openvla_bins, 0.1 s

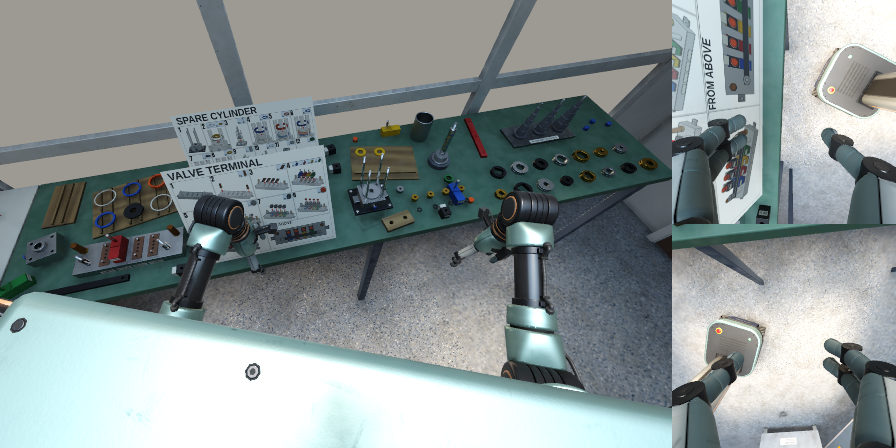R 365 92 717, 0 51 86, 98 -17 10, 88, tips 0 -53 146, 12 52 147, -12 52 147. L -209 79 744, 8 42 90, 22 87 -43, 82, tips 0 50 146, 12 -49 147, -12 -49 147. Base. Camera 788, 0 -51 -86

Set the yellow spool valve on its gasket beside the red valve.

128 128 128 128 128 128 178 128 128 128 128 128 128 128 128 128 128 128 128 128 128 128 167 128 128 128 128 128 128 128 128 128 135 110 127
